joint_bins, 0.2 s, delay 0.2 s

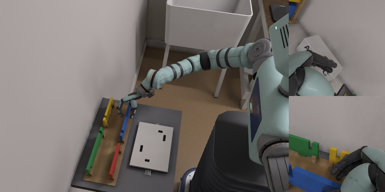R joints 43 36 -41 94 58 -54 75, 559 -54 74, -2 61 -79, 100 4 0, 28, tips 13 19 104, 18 59 105, 4 59 105. L joints -21 49 36 135 82 -55 120, 399 382 264, 65 -74 -15, -63 -64 44, 81, tips 13 10 103, 18 -89 104, 3 -89 105. Torso joints 242. Base. Camera 375 610 1032, 11 -63 -77, -98 -21 4

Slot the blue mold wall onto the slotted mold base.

127 127 128 127 127 130 127 88 128 128 128 128 128 128 128 128 128 128 128 128 128 128 128 128 255 128 128 128 128 128 128 128 128 128 128 128 128 128
